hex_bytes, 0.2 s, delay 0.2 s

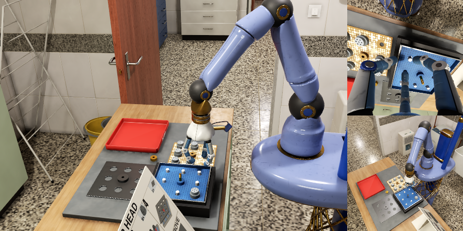R 59 729 1025, -1 100 -1, -44 -2 -90, 39, tips 0 -28 146, 24 14 147, -24 14 147. Base. Camera 841, -2 48 88, 100 5 0

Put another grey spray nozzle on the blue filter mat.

7805D684D800800800B89800800800800800800800800800800800800
